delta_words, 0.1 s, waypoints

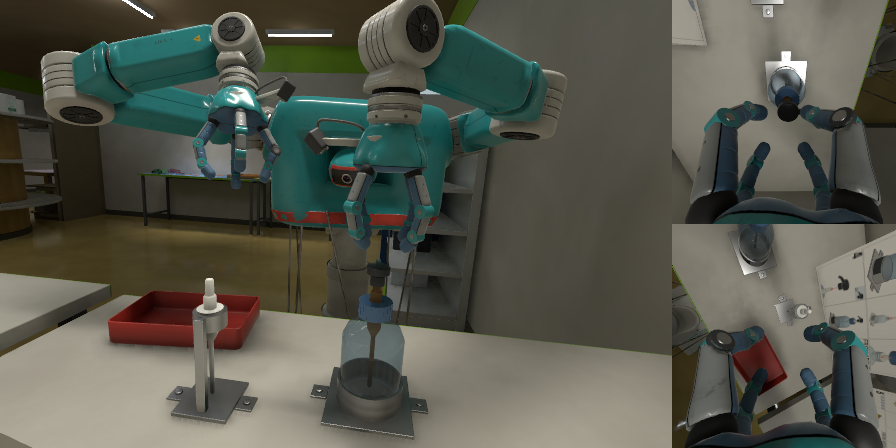R -143 22 477, 9 92 -37, -94 -4 -34, 61, tips 0 -37 123, 37 0 123, 0 37 123, -37 0 123. L 62 82 372, 1 100 0, -60 0 80, 52, tips 0 32 123, 32 0 123, 0 -32 123, -32 0 123. Base. Camera 309, 1 19 98, 100 -5 0

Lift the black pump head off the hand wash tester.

R right 0 tipaway 0 open 1i500500500m500500500r500500500 L left 3 down 20 away 3 tipaway 0 close 21t500487500i489500500m500511500r511500500 B500500500
